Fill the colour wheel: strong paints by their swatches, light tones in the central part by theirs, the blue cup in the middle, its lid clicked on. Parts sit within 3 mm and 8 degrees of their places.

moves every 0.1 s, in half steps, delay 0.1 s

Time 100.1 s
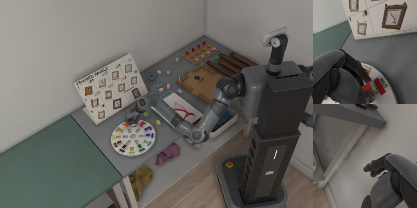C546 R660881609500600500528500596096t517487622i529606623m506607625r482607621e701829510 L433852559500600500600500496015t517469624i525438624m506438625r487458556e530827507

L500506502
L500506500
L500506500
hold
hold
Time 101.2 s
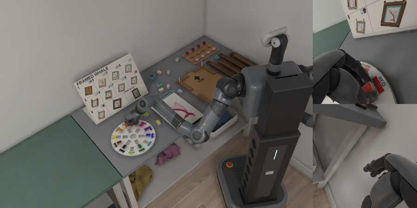C546 R660881609500600500528500596096t517487622i529606623m506607625r482607621e701829510 L433854559500600500600500496017t517471624i525437625m506437625r487458556e530827507

Lt500503500i500497500m500497500
Lt500509500i501492500m500491499r500501504
Lt500510500m500490499r500502506
L500498500t500509500m500494500r500502506
L500492500i500497500m500497500r500501506
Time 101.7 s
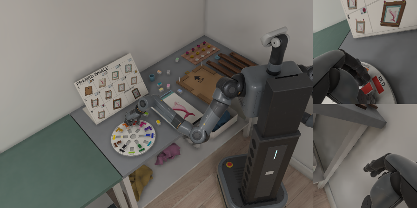C546 R660881609500600500528500596096t517487622i529606623m506607625r482607621e701829510 L433854559500600500600500496031t517477624i526429625m506430624r487459560e530827507

L500484500t499500500i500499500m500498501
L502478500t500501500i500498500m500497500r500499503
L507474507500504500500i500498500
L515474515500506500500i500498500r500500501
L527480531500512500500
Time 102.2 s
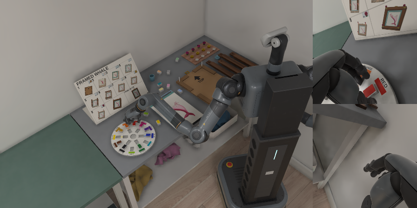C546 R660881609500600500528500596096t517487622i529606623m506607625r482607621e701829510 L434850560500600500600500495040t517481624i526426625m506425624r487460566e529826507

L540486546500520500500
L553492557500528500500
L557496561500530500500
L551506557500526498500
L542514548500522498500e504502496
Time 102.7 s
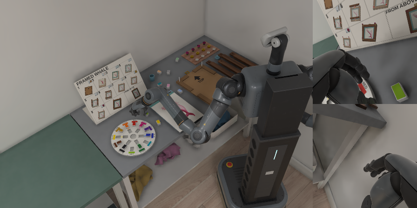C546 R660881609500600500528500596096t517487622i529606623m506607625r482607621e701829510 L445846572499600500597500476041t517482624i526425625m506424624r487460566e531827506

L529516533502514500500
L517512518502508500500
L507508509
hold
hold
